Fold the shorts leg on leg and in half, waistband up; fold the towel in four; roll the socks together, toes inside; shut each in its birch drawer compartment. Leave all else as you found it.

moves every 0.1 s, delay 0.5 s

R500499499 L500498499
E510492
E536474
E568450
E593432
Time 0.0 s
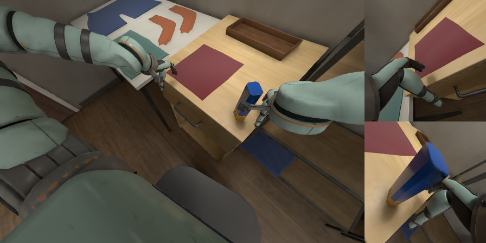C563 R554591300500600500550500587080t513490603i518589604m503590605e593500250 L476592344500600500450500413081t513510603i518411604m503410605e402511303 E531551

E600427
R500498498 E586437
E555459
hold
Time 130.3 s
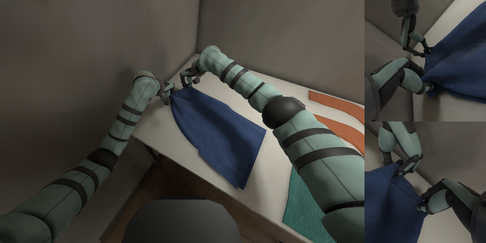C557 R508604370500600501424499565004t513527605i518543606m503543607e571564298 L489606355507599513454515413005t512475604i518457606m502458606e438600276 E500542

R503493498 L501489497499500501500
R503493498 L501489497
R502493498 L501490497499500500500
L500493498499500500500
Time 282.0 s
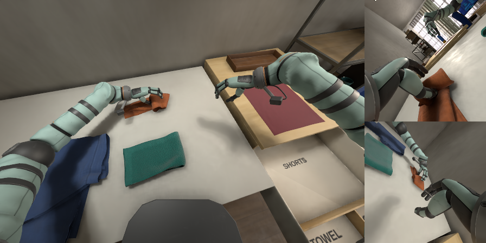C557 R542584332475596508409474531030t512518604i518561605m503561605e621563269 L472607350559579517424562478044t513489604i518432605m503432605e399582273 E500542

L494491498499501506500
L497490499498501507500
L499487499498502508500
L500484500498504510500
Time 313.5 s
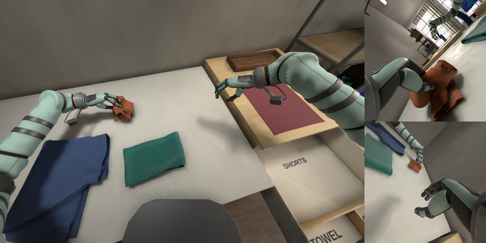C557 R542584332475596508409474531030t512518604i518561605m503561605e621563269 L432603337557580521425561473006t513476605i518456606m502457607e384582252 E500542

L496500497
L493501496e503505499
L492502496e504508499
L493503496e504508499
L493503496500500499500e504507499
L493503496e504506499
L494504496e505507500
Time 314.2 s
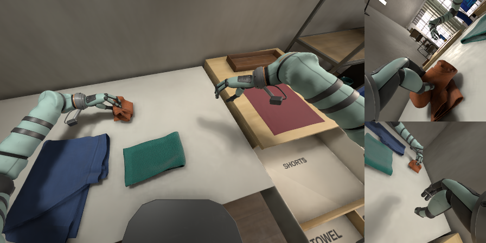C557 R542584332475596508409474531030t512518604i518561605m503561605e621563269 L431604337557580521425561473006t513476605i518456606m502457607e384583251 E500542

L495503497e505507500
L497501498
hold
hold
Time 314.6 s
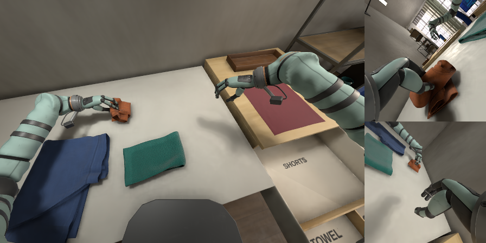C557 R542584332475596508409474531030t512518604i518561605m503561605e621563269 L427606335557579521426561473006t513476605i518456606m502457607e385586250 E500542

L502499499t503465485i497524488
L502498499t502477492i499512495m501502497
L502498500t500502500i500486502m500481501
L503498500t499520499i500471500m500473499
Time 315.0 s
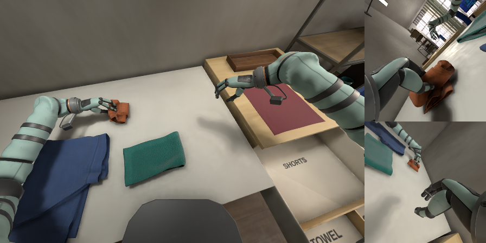C557 R542584332475596508409474531030t512518604i518561605m503561605e621563269 L425607335557579521426561473007t513476605i518456606m502457607e386587249 E500542

L503497500t499524499i498468498m501470498
Lt500524499i497475496
L502497499t500511499i499488498m501490499
L503497500t500503500i499497500
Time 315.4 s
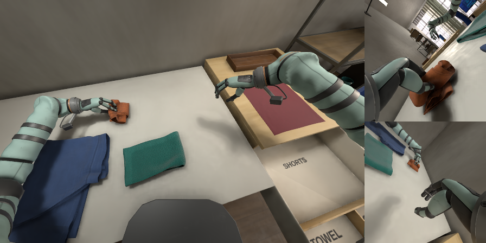C557 R542584332475596508409474531030t512518604i518561605m503561605e621563269 L426607335557579521426561473010t513475605i520454607m502452607e386587250 E500542

Li500501501
L502498500t500499500
L503497500
hold
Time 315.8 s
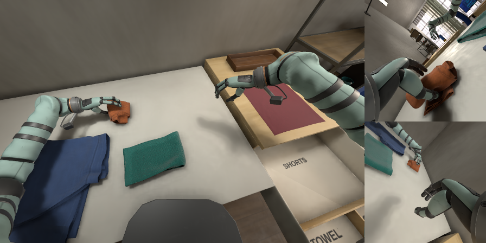C557 R542584332475596508409474531030t512518604i518561605m503561605e621563269 L427607335557579521426561473063t513499605i517422605m503424605e386587250 E500542

L502497499
L503497499
L503498500
L501498500
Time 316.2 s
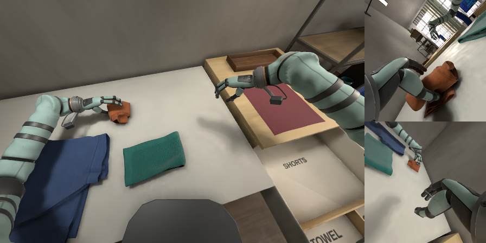C557 R542584332475596508409474531030t512518604i518561605m503561605e621563269 L428606336557579521426561473062t512498605i517423606m503423605e386587250 E500542

L496497497500500501500
L491496495500500502500
L489496495499500502500
L489495495499500502500
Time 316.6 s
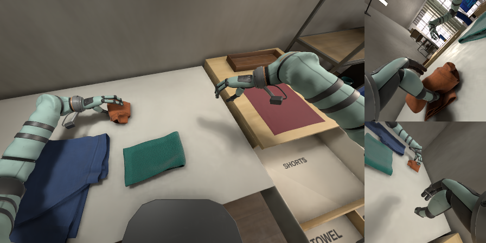C557 R542584332475596508409474531030t512518604i518561605m503561605e621563269 L429606336557579521426561473062t513498604i517423606m503423605e386588250 E500542

L490494495499500503500
L492493496498500504500
L494490497497500506500
L496486497497500509500
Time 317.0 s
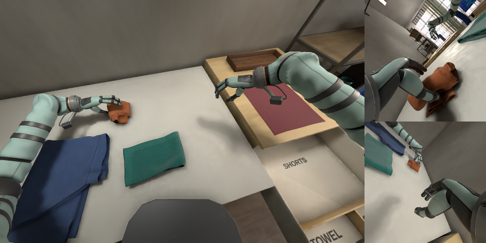C557 R542584332475596508409474531030t512518604i518561605m503561605e621563269 L425605335556580521424559473062t513498604i517423606m503423605e385586249 E500542

L497483497497500510500
L497480497497500510500
L498480498496500510500
L499483498496500510500
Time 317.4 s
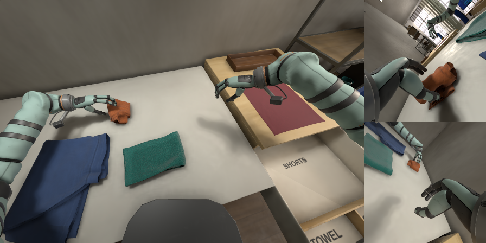C557 R542584332475596508409474531030t512518604i518561605m503561605e621563269 L421602333550584518421554471062t513498604i517423606m503423605e382582249 E500542

L500488499496500511500
L502492500496500511500
L505494500496501511500
L506496500496501512500
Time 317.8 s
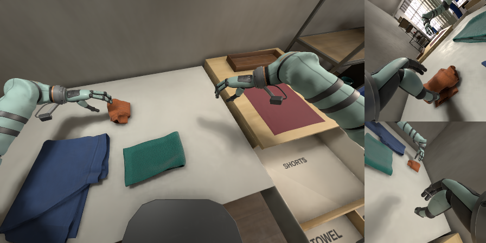C557 R542584332475596508409474531030t512518604i518561605m503561605e621563269 L420595332537592513414539468062t513498604i517423606m503423605e378572250 E500542

L508496501497501511500
L509496502497501510500
L510497502497501510500
L510497502497501510500
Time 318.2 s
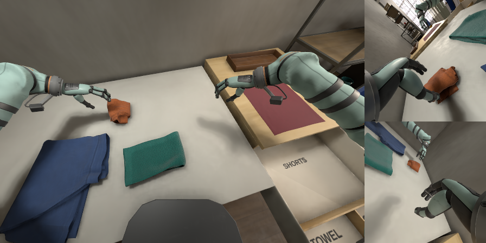C557 R542584332475596508409474531030t512518604i518561605m503561605e621563269 L420592332521598507408522467062t513498604i517423606m503423605e377565253 E500542

L511498502497501510500
L511498501497501509500
L507498500
hold
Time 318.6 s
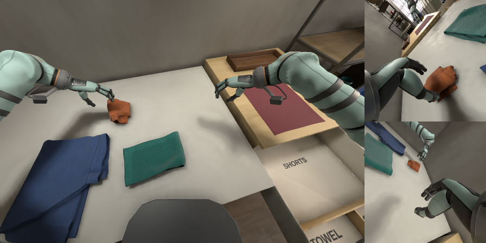C557 R542584332475596508409474531030t512518604i518561605m503561605e621563269 L423592333504600502406505468062t513498604i517423606m503423605e378560259 E500542

L500498499500500500500
hold
R499499498500499500500t500497500i500503500m500503500 L501498499
R492499492500497499500t500493500i500507500m500507500 L503500500500500501500
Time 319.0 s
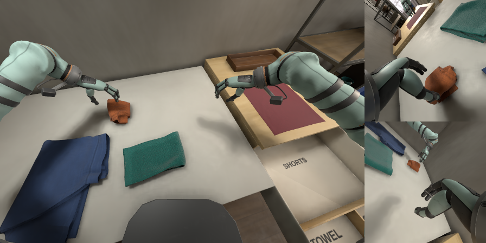C557 R542584331475596508409474531030t512518604i518561605m503561605e621563269 L426591334492600498405492469062t513498604i517423606m503423605e380558264 E500542

R485499485500495499500 L505502502
R482499482500494500500 L506503502500501502500
R481499482500494500500 L505503502499501502500
R481500482500493500500 L505503502499501502500
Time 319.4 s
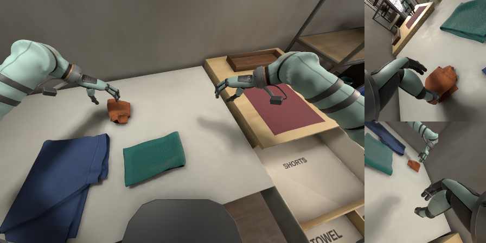C557 R541584331475596508409474531030t512518604i518561605m503561605e621563269 L426591334492600497405492469062t513498604i517423606m503423605e381558264 E500542

R481501481500493499500 L506503502500501502500
R481501482500493499500 L506503502500500502500
R481502482500493500500 L506503502499500502500
R481503481500492500500 L506504502499501503500
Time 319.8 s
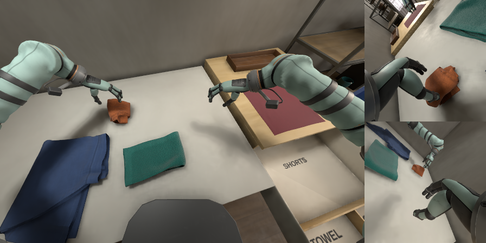C557 R534584324475597506406475523043t512512604i518567605m503568605e619563271 L429593335489599497405489470062t513498604i517423606m503423605e382559266 E500542

R482503482500492499500 L505505502500501503500
R482504482500492499500 L504505501500501502500
R482505483499492500500 L505505501499501502500
R482505483499492500500 L504505501499501503500
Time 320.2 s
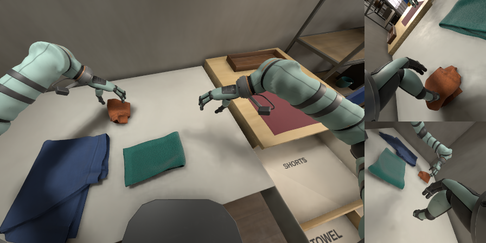C557 R525585317476597504404476513043t512511604i518567605m503568605e616565273 L431595337486599495405486471062t513498604i517423606m503423605e385560269 E500542

R483506484500491500500 L504505501500501503500
R484507485500491499500 L503505501500501503500
R485507485500492499500 L503506500499501502500
R487507486500492500500 L502506499499500502500
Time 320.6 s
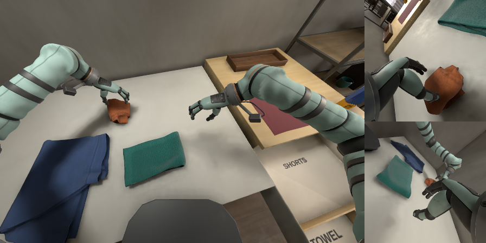C557 R517588309477597500403477501043t512511604i518567605m503568605e612567277 L433598338482598495406482473062t513498604i517423606m503423605e387561272 E500542

R488508488500492500500 L501505499500500502500
R489508489500492499500 L500505499
R490509489500492499500 L500506499
R491509491500494500500 L500506499
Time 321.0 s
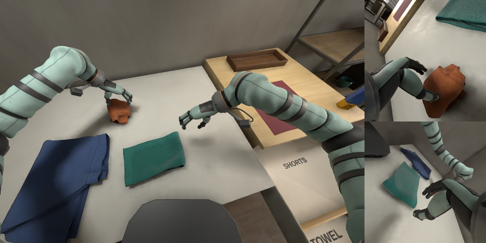C557 R510591302478598497403478488043t512511604i518567605m503568605e606570281 L434601339478597494406477474062t513498604i517423606m503423605e389562273 E500542

R492510492500496500500 L501505499
R494512492 L501505499
R495515493 L500505499
R495517494 L500505499
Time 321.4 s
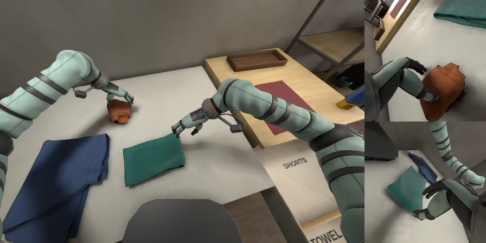C557 R505596298480598494405479476043t512511604i518567605m503568605e601573283 L434605339477597494406476474062t513498604i517423606m503423605e389563273 E500542

R495518494 L501505499
R496519495 L501505499
R497518496 L501504499
R499510497 L501502499
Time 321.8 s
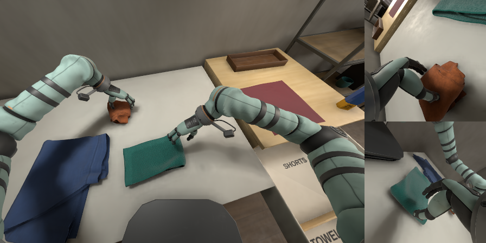C557 R502602295480598494406479473043t512511604i518567605m503568605e599578282 L434608339477597494406476474062t513498604i517423606m503423605e390565273 E500542

hold
hold
Lt501498501
hold
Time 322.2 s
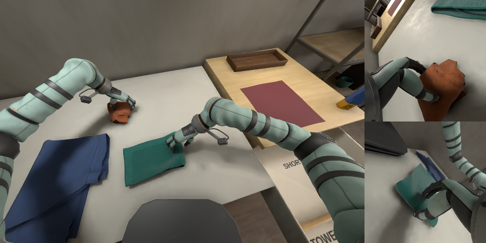C557 R500611293480598493406479473043t512511604i518567605m503568605e597583280 L434610339477597494406476474063t512499604i517423606m503423605e390566273 E500542

R501499500i499500500
R502499500 Lt500497500
hold
Lt500497500
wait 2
Lt500497500
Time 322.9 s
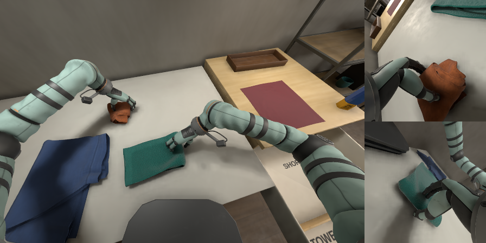C557 R500611293480598494406479473044t512511604i518568605m503568605e597584280 L434611339476597494406476474063t513499605i517423606m503423605e390567273 E500542

hold
Ri501500500m501499499
hold
R499501499501500499500t500505500i500495500m500495500 L500500498t500494500i500504500m500505500
R498503498502500497500i500495500 L498501498
R497502498i500495500 L497502498m500505500
R498501499500500500500t500504500i500495500m500495500 L497501498500500501500t500495500i500504500m500505500
R498501499499500502500t500504500i500495500m500495500 L498500499499500503500t500495500m500505500
R498501499499500503500t500504500i500495500m500495500 L498500499499500503500t501495500i500504500m500505500
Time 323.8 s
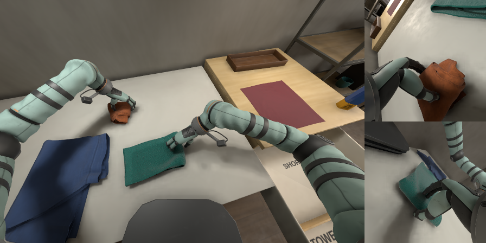C557 R500612293480598494406480473043t512512604i518567605m504567605e597584280 L434611339476597494406476474061t513497604i517424606m503424605e390567273 E500542

R498501499499499504500t500504500i500495500m500495500 L498500499499500503500t501495500i501504500m500505500
R498501498499500504500t500504500i500495500m500495500 L497500499499500503500t501495500i501504500m500505500
R498501498499500504500t500504500i500495500m500495500 L497500499499500504500t500494501i500504500m500505500
R498501499499500505500t500504500i500495500m500496500 L498500498499500504500i500505500m500506500
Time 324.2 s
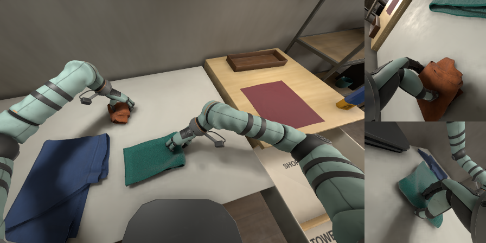C557 R498612293481598495406480473033t512517604i518562605m504562605e596584280 L433611339474596493407473475051t512494604i517429606m503430605e390566273 E500542

R498501499498500506500t500505500i500495500m500495500 L498500498499500505500t500495500i500505500m500506500
R498501498498500505500t500505500i500495500 L497500499499500506500i500505500m500506500
R497501498499500503500t500505500i500494500m500496500 L497500499498500506500t500496500i500506500m500506500
R496501498t500505500i500494500m500495500 L497500498498500507500t500495500i500506500m500506500
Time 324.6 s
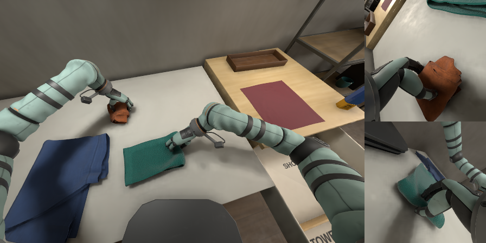C557 R497612292474596493408473473025t513520605i518558605m504557605e596587278 L431611338469595492409468475044t513490604i518433606m503435606e390565274 E500542

Rt500506499i500493499m500495500 L498500498498500509500i500506500m500506500
Rt500502499i500492499m500495500 L498500499497500510500t500494500i500507500m500506500
R499501499i500496499m500494500 L498500499497500509500i500507499m500507499
L498499499498500507500t500493499i500507499m500507499
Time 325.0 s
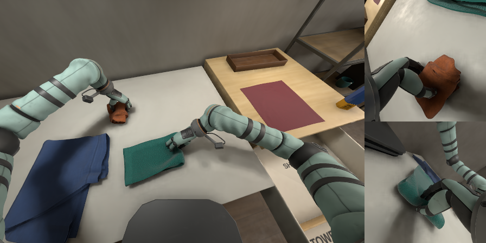C557 R496612292468594490410466474018t513523605i518554606m504553605e596589276 L430611338461592490412460476035t512488605i518438606m503441606e391564276 E500542

Rt501504499i500495498m500498499 L498498498t500498499i500507499m500507499
R500501499t502515496i499488496m500495497 L498497498500500501500i500505500m500506499
Rt503526491i499481493m500492495 L498497499i500505500m500506499
Rt504533486i498478489m500489494 L498498499i500505500m500506500
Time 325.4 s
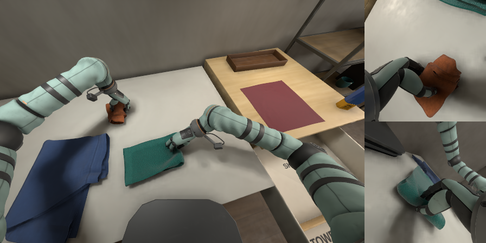C557 R495612292467594490410466474016t512522605i518551606m504550606e596590276 L429612338449585486418447478028t512486605i518444606m503447606e394562279 E500542

Ri497480490 L499498499i500506500m500506500
Ri495482491 Li500506499m500506499
Rt505526488 Li500507499m500508499
Rt505526488i497480491 Li500507499
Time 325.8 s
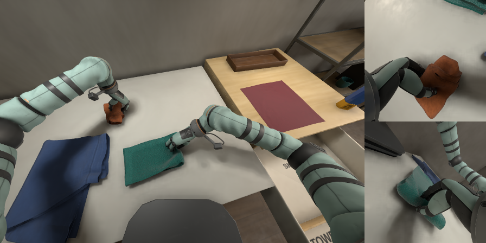C557 R495612292467594490410466474009t512526604i519547605m504549605e596590276 L428611337446583485420444478024t512488604i518450606m503453606e394561279 E500542

Rt506527488i498479490m502489496
Li500506498
Rt506528487i498479489m502488495 Lt501484498i499508497m501506496
Lt502472494i498514493m502510494
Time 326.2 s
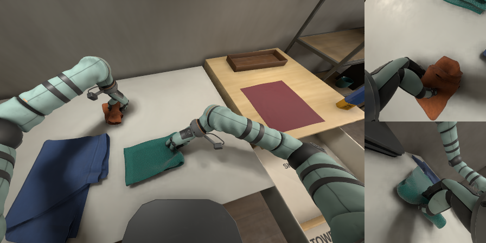C557 R495612292467594490410466474005t510529603i518546605m502548605e596590276 L427611337446583485420444478020t512489604i518455606m503457606e394561279 E500542

Ri497478489 Lt504463489i497519490m502512492
Lt503464488
Li498518490
Lt503464488i497519489m502510494
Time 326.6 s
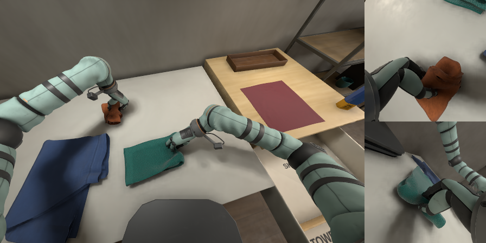C557 R495612292467594490410466474005t511529603i519546606m504548605e596590276 L428611337446583485420444478017t512489604i518459605m503461606e394561279 E500542

Rm499488494
R500500498 L500497499t504463487i497520488
R498496498501500498500 L500493499
R497492498501500497500 L500489499
R496489498501500497500 L500488499500500499500
R496486497501499497500 L500487499t503463486
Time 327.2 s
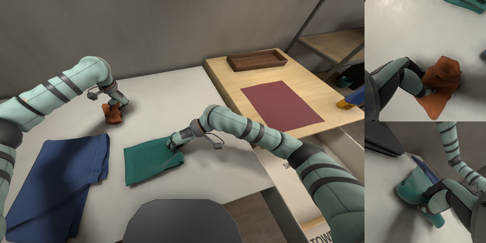C557 R495612292467594490410466474005t511529604i519546606m505548605e596590276 L428611337446583485420444478010t513485605i518462604m503462605e394561279 E500542

R496485497501499497500 L500486499501500499500
R496486497501500497500 L501485498
R495486497502500497500 L501485498
R495485498502500497500 L500487499
